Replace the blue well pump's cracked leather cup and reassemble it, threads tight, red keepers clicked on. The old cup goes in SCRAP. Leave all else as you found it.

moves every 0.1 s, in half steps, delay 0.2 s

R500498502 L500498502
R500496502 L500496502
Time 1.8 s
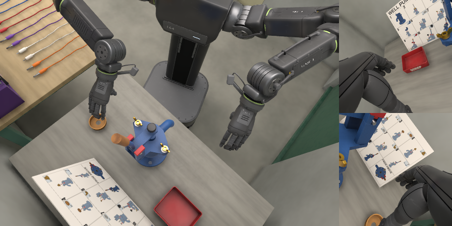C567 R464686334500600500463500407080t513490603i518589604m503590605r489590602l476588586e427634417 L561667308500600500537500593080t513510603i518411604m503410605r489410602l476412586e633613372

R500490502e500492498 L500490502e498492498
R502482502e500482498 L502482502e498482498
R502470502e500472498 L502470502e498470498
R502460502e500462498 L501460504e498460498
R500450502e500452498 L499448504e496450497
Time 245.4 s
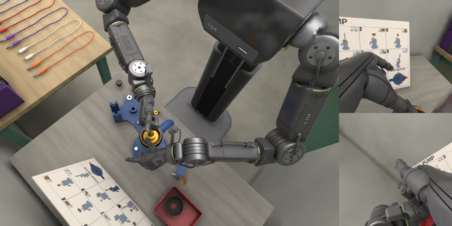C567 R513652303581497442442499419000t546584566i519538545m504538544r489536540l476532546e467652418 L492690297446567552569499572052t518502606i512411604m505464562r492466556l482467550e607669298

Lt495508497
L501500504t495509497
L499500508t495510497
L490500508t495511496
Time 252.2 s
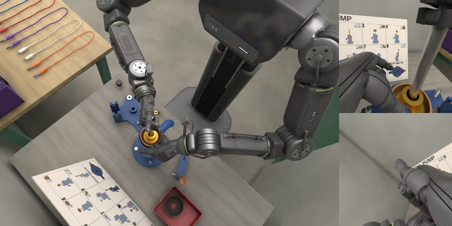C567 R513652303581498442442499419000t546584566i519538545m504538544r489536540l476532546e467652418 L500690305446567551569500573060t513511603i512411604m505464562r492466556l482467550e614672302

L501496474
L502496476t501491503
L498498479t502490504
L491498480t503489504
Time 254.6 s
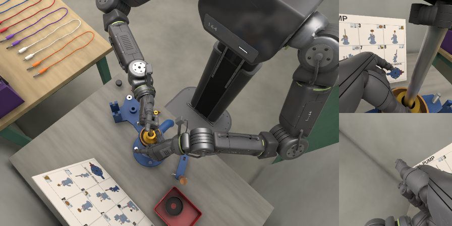C567 R512652303581498442442499419000t546584566i519538545m504538544r489536540l476532546e467652418 L497690303446567552569499573065t512515601i512411604m505464562r492466556l482467550e612671301

L498496479t501491503
L493498480t502489504
L487498483t503488505
L482498489t504487505
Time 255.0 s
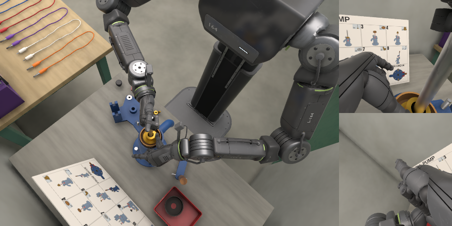C567 R513652303582498442442499418000t546584566i519538545m504538544r489536540l476532546e467652418 L497690299446567552569499572067t510517600i512411604m505464562r492466556l482467550e612669298

L478498498t505488504
L477498506t507490503
L477500514t509491503
L475500516t512493503
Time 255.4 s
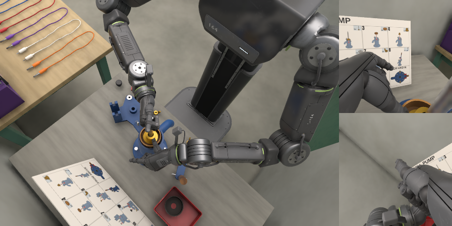C567 R513652303582498442442499418000t546584566i519538545m504538544r489536540l476532546e466652418 L495690296447567552569499572060t506510603i512411604m505464562r492466556l482467550e609668297

L469498494t509500501
L463496469t505503500
L470496464t497507498
Lt495507498
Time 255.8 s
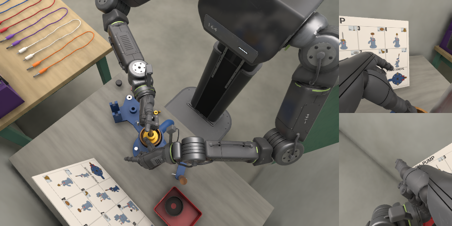C567 R513652303582498442442499418000t546584566i519538545m504538544r489536540l476532546e467652418 L490690297447567552569499572052t517503606i512411604m505464562r492466556l482467550e604669297

L496498491t495506498
hold
hold
hold
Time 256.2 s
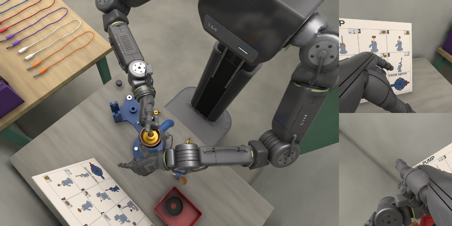C567 R513652303582498442442499418000t546584566i519538545m504538544r489536540l476532546e466652418 L486690292446567552569499573059t513510604i512411604m505464562r492466556l482467550e601668296

hold
hold
L503498505
hold
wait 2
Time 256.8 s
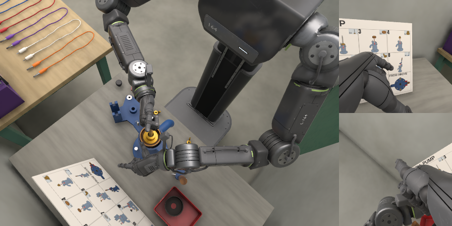C567 R513652303582498442442499418000t546584566i519538545m504538544r489536540l476532546e466652418 L487690292446567551569499573060t513511603i512411604m505464562r492466556l482467550e601668296

L542498493
L579498490
L603498513
L596498550
